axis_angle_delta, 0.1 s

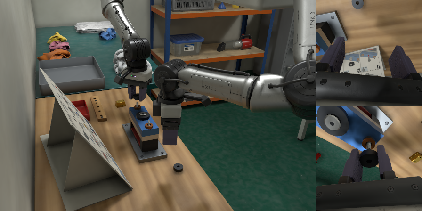R 359 -106 155, 0 0 -100, 65 -76 0, 29. L 381 178 168, 0 0 -100, 45 89 0, 80. Base. Camera 746 819 633, -40 -79 -46, -89 45 2

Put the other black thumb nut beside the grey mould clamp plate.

right position: -2.3 -2.3 0.1; rotation: 0.00 0.00 -1.00 10.2; gripper: 2.0
left position: -0.2 -3.7 0.0; rotation: 0.00 0.03 -1.00 8.8
base: 0.0 0.0 0.0
